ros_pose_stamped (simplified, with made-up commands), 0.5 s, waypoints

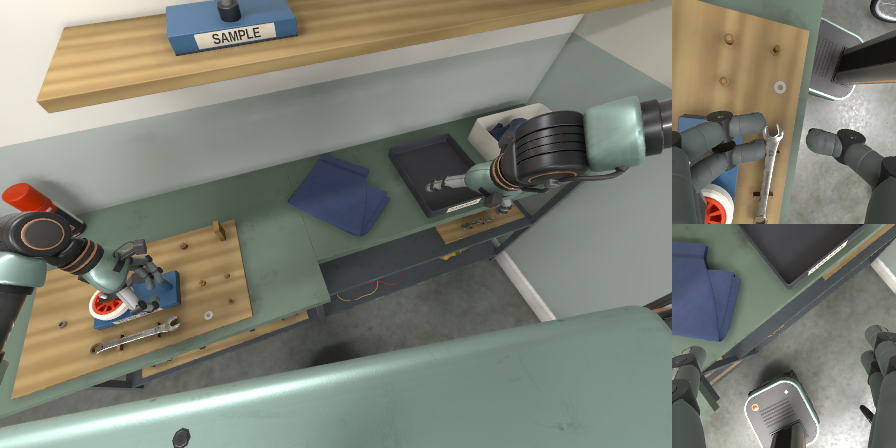R 418 -339 1127, 39 -12 -91, -43 -90 -7, 126, tips 0 -75 146, 12 74 147, -12 74 147. L 373 336 996, -13 -31 -94, -94 -26 22, 29, tips 0 25 129, 12 -21 131, -12 -21 131. Base. Camera 121 -12 1574, 52 -9 -85, -17 -99 0
right_pose: {position: {x: 0.4182, y: -0.3395, z: 1.1274}, orientation: {x: 0.952, y: -0.222, z: 0.210, w: 0.012}}
right_gripper: {position: 0.1261}
right_thumb: {thumb_x: 0.0000, thumb_y: -0.0749, thumb_z: 0.1456}
right_index: {index_x: 0.0115, index_y: 0.0736, index_z: 0.1467}
right_middle: {middle_x: -0.0115, middle_y: 0.0736, middle_z: 0.1467}
left_pose: {position: {x: 0.3729, y: 0.3360, z: 0.9955}, orientation: {x: 0.794, y: -0.584, z: 0.038, w: 0.164}}
left_gripper: {position: 0.0289}
left_thumb: {thumb_x: 0.0000, thumb_y: 0.0250, thumb_z: 0.1294}
left_index: {index_x: 0.0115, index_y: -0.0210, index_z: 0.1306}
left_middle: {middle_x: -0.0115, middle_y: -0.0209, middle_z: 0.1306}
base: {forward: 0.0000, left: 0.0000, turn_left: 0.000}

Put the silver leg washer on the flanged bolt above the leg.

right_pose: {position: {x: 0.4181, y: -0.3401, z: 1.1272}, orientation: {x: 0.952, y: -0.222, z: 0.210, w: 0.012}}
left_pose: {position: {x: 0.3560, y: 0.2926, z: 0.8884}, orientation: {x: 0.896, y: -0.444, z: -0.003, w: 0.005}}
left_gripper: {position: 0.0268}
left_thumb: {thumb_x: 0.0000, thumb_y: 0.0222, thumb_z: 0.1300}
left_index: {index_x: 0.0115, index_y: -0.0209, index_z: 0.1308}
left_middle: {middle_x: -0.0115, middle_y: -0.0211, middle_z: 0.1312}
base: {forward: 0.0000, left: -0.0001, turn_left: 0.000}
